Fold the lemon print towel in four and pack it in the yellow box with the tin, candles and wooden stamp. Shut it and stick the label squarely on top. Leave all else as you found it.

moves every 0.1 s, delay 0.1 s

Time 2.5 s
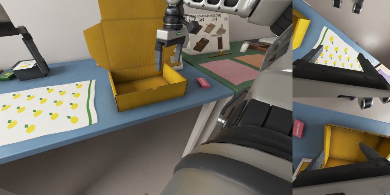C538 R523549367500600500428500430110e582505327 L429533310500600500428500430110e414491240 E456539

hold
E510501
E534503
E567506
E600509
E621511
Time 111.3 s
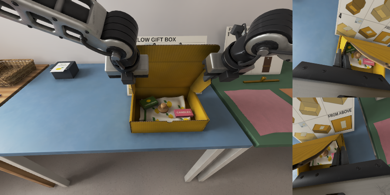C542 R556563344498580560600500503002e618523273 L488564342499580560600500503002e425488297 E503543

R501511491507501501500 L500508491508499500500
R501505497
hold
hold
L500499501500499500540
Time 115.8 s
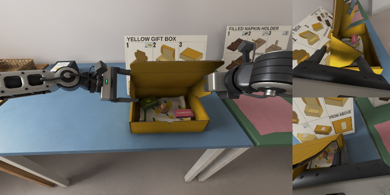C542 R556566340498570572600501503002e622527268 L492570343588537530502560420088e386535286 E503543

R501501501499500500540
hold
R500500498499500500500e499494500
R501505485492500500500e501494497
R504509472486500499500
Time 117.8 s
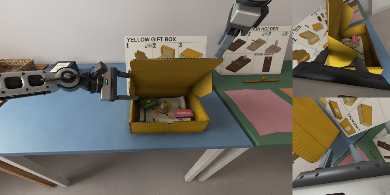C542 R558537352500595530540472587053e606508284 L492570343588537531502560420070e386535286 E503543

R458484499498485496500
R458484499498485496500
R458485498498485496500
R457488497497485496500
R460492494498486497500
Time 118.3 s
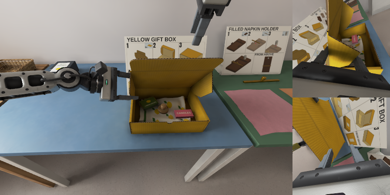C542 R535528351500596526511474596053e589501293 L492570343588537531502560420070e386535286 E503543

R472506486499490498500
R486520479499495499500
R495524477
R499522478
R501521479499500500500e513504496
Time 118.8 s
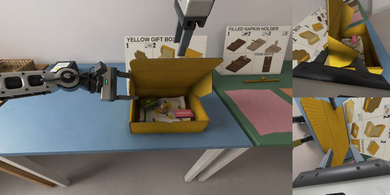C542 R524534342499597524498476597053e584501295 L492570343588537530502560420070e386535286 E503543

R501522480498500500500
R501526484497500500500
R501530489496499500500 L500499501
R501532496495499499500
R500532502495500499500
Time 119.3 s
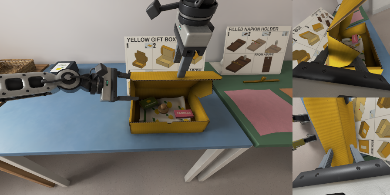C542 R524547334499598521498479598053e590505294 L492571343588537531502561421070e386536286 E503543

R500530509494500499500
R500527514493500500500
R501523516494500500500
R501520515
R501515511502500499500
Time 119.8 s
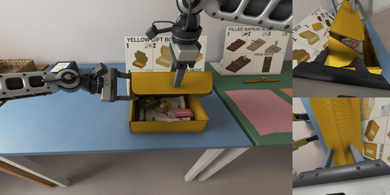C542 R524559339499600510498490600054e588512298 L492571344588537531502561420070e386536286 E503543

R501511507505500500500
R500507504505500500500
hold
hold
hold
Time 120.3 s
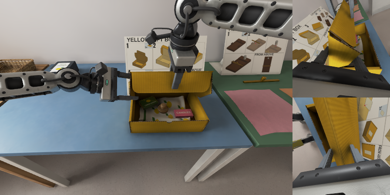C542 R524562341500599515497485599054e588513299 L492571344588537531502560420070e386535286 E503543

R501503502 L500499499500501500515
hold
hold
hold
L499501500
L491497498
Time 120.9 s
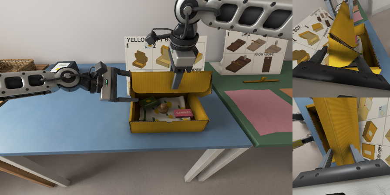C542 R524562341500599515497485599054e588513299 L492570343588537530502560420085e386536286 E503543

L481493495
L474489493
R501504501501500500500 L471488492
R501510495506501500500 L475489492
R501517488511501500500 L481492494
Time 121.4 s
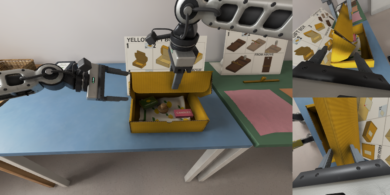C542 R524562341499599515497485599054e588513299 L482566340588537530502560420085e380536277 E503543

R501521485514500500500 L490496497
R501523485515500500500
R501523487515500500500
R501522489514500500500e507504497
R501521492514500500500
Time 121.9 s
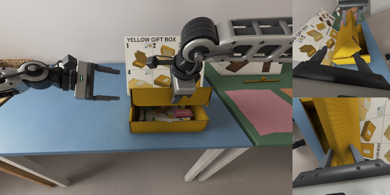C542 R524571334499592540498460592054e595516296 L477564339588537530501560420085e377536272 E503543

R501520493513500500500
R501518495511500500500
R501516496510500500500
R500515497509500500500
R500513497508500500500
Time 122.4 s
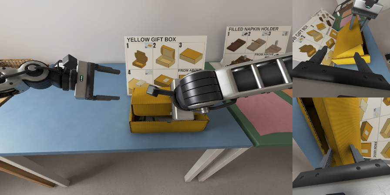C542 R524581330499579561498439579054e595520296 L477564339588537530502560420085e377536272 E503543

R500508499
R500503500501500500500
R500501500
hold
R500501500499500500509 L497501502500499500467
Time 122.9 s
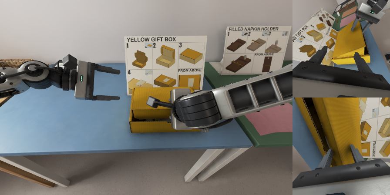C542 R524584329499574567499433574054e594524297 L477564339588537530502560420085e377535272 E503543

R500501498495500500500 L485504509502496503500
R501500497490500500500 L470507517503493506500
R501500495488500499500 L459509524504490508500
R501501494487500499500 L452511527505489509500
R501501494487500500500 L448512530506488510500
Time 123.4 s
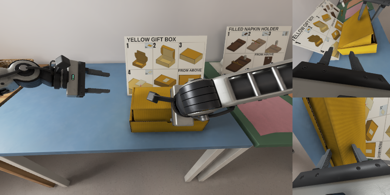C542 R524584327499583556498444583064e595522297 L463567347580543542505564424052e375535268 E503543

R501501494486500500500 L445512531506487511500
R501502493486500500500 L443512532506486511500
R500502493486500500500 L442512532506486511500
R500504492486500499500e498497501 L442511532506486511500e500497497
R500505492487500499500 L442511531506486511500e500497502
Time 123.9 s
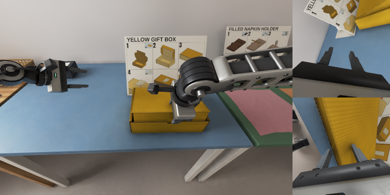C542 R525585324499594534498466594064e596521296 L433574364557551564509574433052e374535263 E503543

R501506493488500500500 L442511531506486511500e502499505
R501507494489500500500 L442511531506486510500
R500508495490500499500 L442511531506486511500
R500509496491500499500 L442511531506486511500
R500510497492500500500 L442510530506487511500
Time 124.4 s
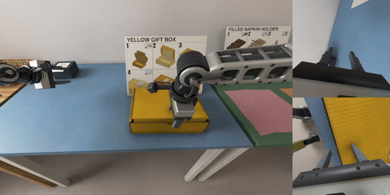C542 R525588321500599514498486599064e595522297 L402579381529551581509583445052e375535266 E503543

R500511497492500500500 L443510529506487511500
L448509527506487510500
R500503499 L453508525505488508500
L459506522505490507500
L466506518504492506500
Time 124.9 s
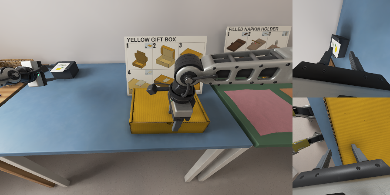C542 R525592320500600506498494600064e593525298 L374584395501545589505589455052e379539276 E503543

L480504510502495504500
L493502504
hold
hold
hold
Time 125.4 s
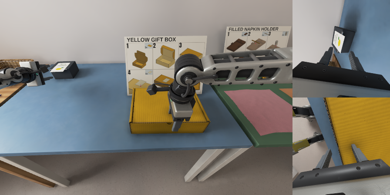C542 R525592320500600506498494600064e594525298 L367585399493542590503591458052e383542281 E503543

hold
R500493500 L508499493497500500500
R500486500 L515499486495501500500
R501481499 L517498481494501500500e490478488
R508480488497501500500 L522501475491500499500e489486481
R516477474495502500500 L529499469489500499500
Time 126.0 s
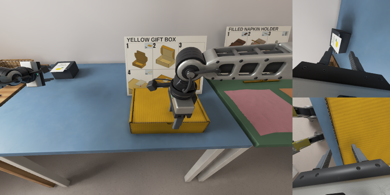C542 R525587320500600505498495600063e594522297 L372585394494548588502588452052e380535278 E503543

R523480462493503500500 L536496463487501500500
R526487455492503500500 L540497458485502500500
R526491455491503500500 L543497456483502499500
R524492458491503500500 L543497455483502499500
R519494467493503500500e519498479 L543497455483502499500
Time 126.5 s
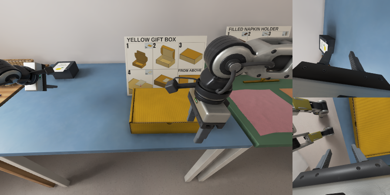C542 R536578300499600493503507600063e607520287 L390584374496568573502573432052e374532265 E503543

R514496475495502500500 L543497454483501499500
R508498486 L543497454483502500500
R503499495 L544497454483502500500
R501500499499500499500 L544497454483502499500
R500500500 L543496454483502499500e505491512
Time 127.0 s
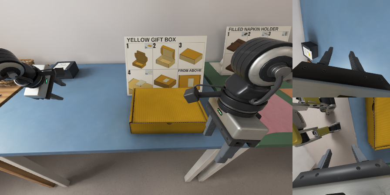C542 R543576289499599486505514599063e614520279 L413582349497586550500550414052e373530262 E503543

L543496454483502499500e507488516
L544495453483502499500
L544495453482502499500
L544495453482502499500
L544495453482502499500
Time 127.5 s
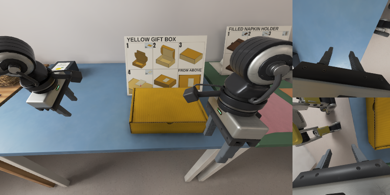C542 R543575289500599485505515599063e613519280 L435579324499597523498523403052e377524270 E503543

L543494453483502500500
L539494457485502500500e521485529
L534495463486501499500e520488525
L529496468487501499500e519490522
L526496471489501499500
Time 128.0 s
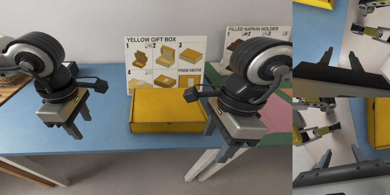C542 R543576289500599485505515599063e613519280 L456577301498600496496496400052e387518285 E503543

L518497481493501499500
L508499492
hold
hold
hold
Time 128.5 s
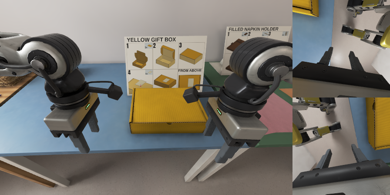C542 R543576289500599485505515599063e613519280 L463576293499599485495485401052e392515291 E503543

B507500503
B520500511
B536501520
B548501526
B554501528
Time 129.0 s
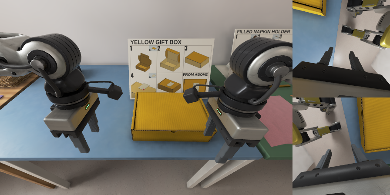C542 R543576289500599486505514599063e614519276 L463576293499599486495486401052e393516289 E503543

B552501528
B544501524
L499500499 B531501517
B515500508
hold
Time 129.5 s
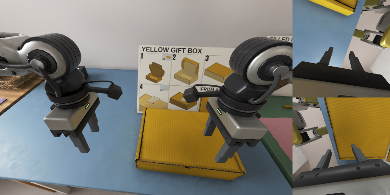C543 R543576289500599485505515599063e613519278 L463576293499599485495485401052e392516290 E503543

hold
hold
L500500501
hold
hold
L499502515504497497500
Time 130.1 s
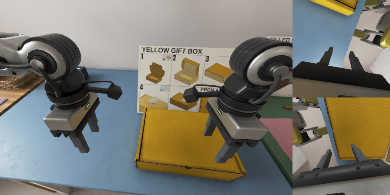C542 R543576289500599485505515599063e613519280 L463576293499599485495485401052e392516291 E503543

L498504532509494494500
L497505547513492492500
L496505556516490490500
L495505562518489489500e488510488
L492505564519489489500e490509489
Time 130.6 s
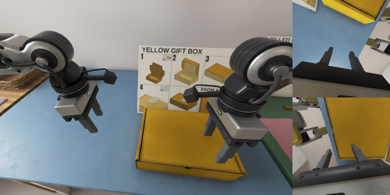C542 R543576289500599485505515599063e613519279 L462577312511599503505503400052e387520287 E503543

L487504564520490491500e491509490
L481503563520491492500
L475502560521492494500
L469502556521492496500
L462501552520494499500
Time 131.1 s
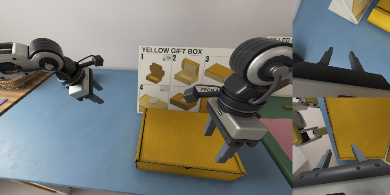C542 R543576289500599485505515599063e613519279 L454580345523589540525534410052e383526281 E503543

L457500548520495501500
L453501543520496503500
L449501539519497505500
L445502533518499507500e493505485
L443504527517501509500e493504486
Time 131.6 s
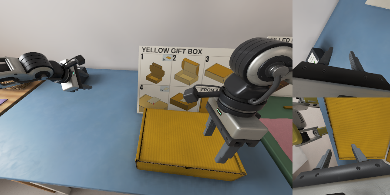C542 R543576289500599485505515599063e613519280 L431581370517569570531564430052e378531275 E503543

L441505519516502512500
L440507513514503514500
L442507508512504515500
L447507505510504514500
L458506503508503511500
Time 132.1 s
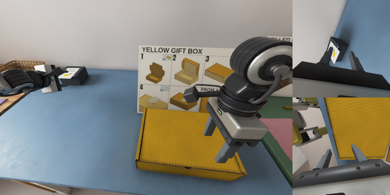C542 R543576289500599485505515599063e613519279 L400583380508550586511586450052e375534267 E503543

L469504502506502508500
L484502501504501505500
L495500501
hold
hold
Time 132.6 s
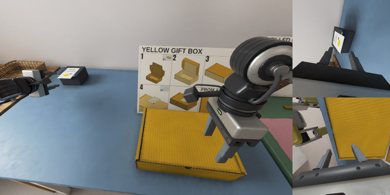C542 R543576289500599485505515599063e613519279 L386586381505542591497591458052e374537264 E503543

L500505512
L500509523
L500509526e511508524
L500505522
L500503519
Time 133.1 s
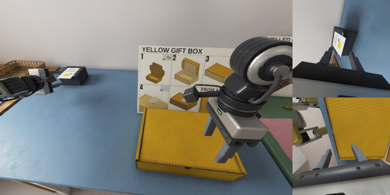C542 R543576289500599485505515599063e613519279 L386588389505542591498591458052e377539272 E503543

L501501518
L501500511
L500500504
hold
hold
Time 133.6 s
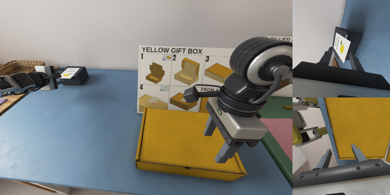C542 R543576289500599485505515599063e613519280 L386589396505542591498591458052e381538279 E503543

L500500500500499500460
L500500500500499500460
L500500500500500500460
L500500500500500500487
hold
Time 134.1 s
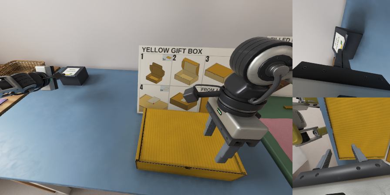C542 R543576289500599485505515599063e613519280 L386589396504542591498591458000e381539279 E503543

hold
L500491498
L500482496
L500477493
L499476492
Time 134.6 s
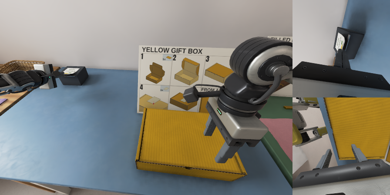C542 R543576289500599485505515599063e613519279 L386585395504542591498591458000e380536278 E503543

L499475491
L499473488
L500473485499500500500
L501473482e491492478
L505470475498501499500e488503469
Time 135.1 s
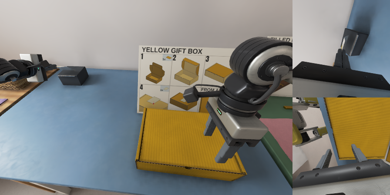C542 R543576289500599485505515599063e613519280 L385571389504542590498591458000e377527271 E503543

L513469468496501499500
L529476469496501500500
L545485475497500501500
L553493479497500500500
L555495481497500500500
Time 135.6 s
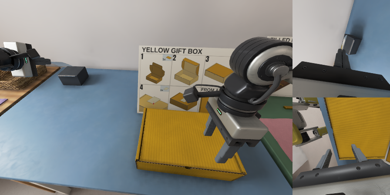C542 R543576289500599485505515599063e613519280 L397558375505547588497588453000e372529258 E503543

L553496483
L548497484498500500500
L538498487498500500500e505491514
L527498491e505490512
L515499495499500500500
